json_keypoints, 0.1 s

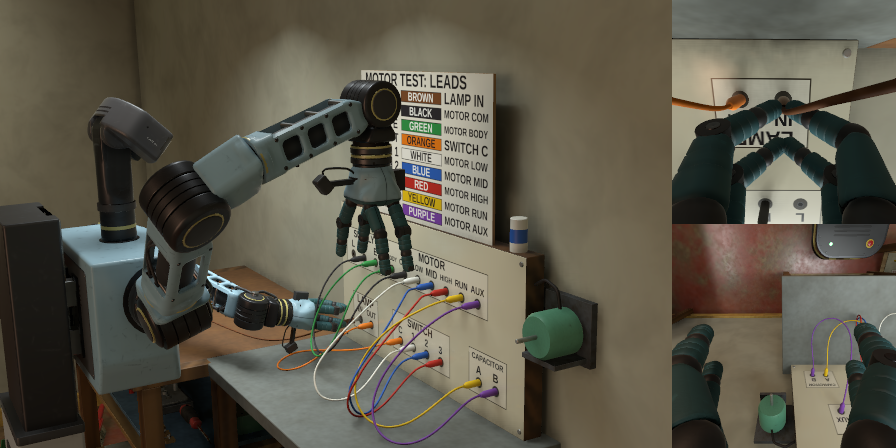R 319 -419 384, 0 0 -100, 0 100 0, 112, tips 19 -66 131, 19 66 131, -19 66 131, -19 -66 131. L 579 188 83, 98 0 -21, 1 100 0, 1, tips 18 8 130, 19 -9 131, -19 -5 130, -19 5 130. Base. Camera -304 -1501 691, 45 87 -20, 88 -47 -3
{"right": {"points": [319.1, -419.5, 503.7, 318.9, -485.2, 383.6, 318.9, -353.5, 383.8], "thumb": [18.6, -65.9, 131.1], "index": [18.6, 65.7, 131.2], "middle": [-18.6, 65.7, 131.2], "ring": [-18.6, -65.7, 131.2]}, "left": {"points": [462.0, 188.4, 108.7, 579.3, 198.4, 83.3, 579.2, 177.3, 83.3], "thumb": [18.5, 8.3, 130.0], "index": [18.6, -9.0, 130.6], "middle": [-18.6, -4.6, 129.7], "ring": [-18.6, 4.8, 130.1]}, "base": [0.0, 0.0, 0.000]}

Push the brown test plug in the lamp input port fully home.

{"right": {"points": [320.8, -419.4, 503.3, 320.5, -485.1, 383.2, 320.5, -353.4, 383.4]}, "left": {"points": [472.1, 188.4, 108.6, 589.5, 198.1, 83.6, 589.5, 178.1, 83.5], "thumb": [18.4, -15.9, 114.2], "index": [18.6, 27.5, 103.1], "middle": [-18.6, 27.7, 103.0], "ring": [-18.6, -28.8, 103.2]}, "base": [0.2, -0.2, 0.000]}
